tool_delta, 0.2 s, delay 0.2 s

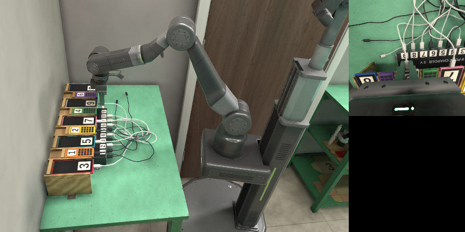R -247 781 1080, 0 100 0, 17 0 -99, 10. Camera 895, 7 61 79, 99 -11 0

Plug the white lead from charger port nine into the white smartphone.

R485500499501498500490
